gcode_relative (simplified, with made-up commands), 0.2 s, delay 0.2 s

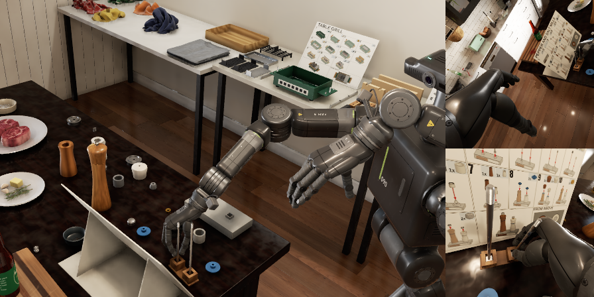R 649 -34 66, 0 31 -95, 100 -2 0, 5, tips 15 38 125, 24 58 125, 6 58 125, -10 40 66, -22 39 59. L 399 279 490, 0 0 -100, -100 0 0, 96, tips 15 12 123, 21 -106 124, 4 -106 125, -13 -107 122, -28 -104 102. Base. Camera 739 1015 1056, -16 -84 -52, -99 14 7

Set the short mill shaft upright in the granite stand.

T1 G91 G1 X0.5 Y-0.1 Z2.8 A0.0 B0.0 C0.0 S0.0
T1 M100 (thumb) 0.1 1.4 -1.7
T1 M100 (index) -0.8 1.0 -0.8
T1 M100 (middle) 0.0 1.0 -0.8
